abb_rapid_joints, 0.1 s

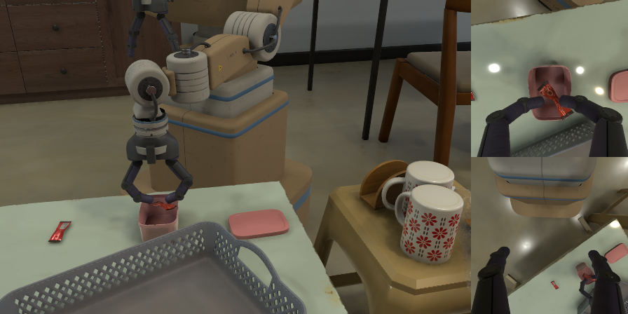R joints 112 -16 -94 99 -80 11 115, 282 25 262, 0 0 -100, 0 100 0, 126, tips 0 -74 146, 0 74 147. L joints 49 0 -3 49 -35 -87 -15, 520 225 58, 1 0 -100, -60 80 -1, 21, tips 0 22 131, 0 -15 131. Torso joints 238. Camera 1037 739 519, -75 -49 -45, -54 84 -1
T_ROB_R: MoveAbsJ [111.8,-16.0,-94.2,98.7,-80.4,10.7,115.1], vmax, fine, tool0;
T_ROB_R: g_MoveTo 126.1;
T_ROB_R: Set_thumb [0.0,-74.4,146.1];
T_ROB_R: Set_index [0.0,73.6,146.7];
T_ROB_L: MoveAbsJ [49.1,-0.5,-2.9,48.6,-35.2,-87.3,-15.4], vmax, fine, tool0;
T_ROB_L: g_MoveTo 20.7;
T_ROB_L: Set_thumb [0.0,22.2,130.9];
T_ROB_L: Set_index [0.0,-15.1,131.0];
Set_torso [237.7];

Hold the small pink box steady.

T_ROB_L: MoveAbsJ [49.0,-1.6,0.1,52.4,-37.4,-92.1,-14.9], vmax, fine, tool0;
T_ROB_L: g_MoveTo 37.7;
T_ROB_L: Set_thumb [0.0,27.2,130.4];
T_ROB_L: Set_index [0.0,-27.1,131.0];
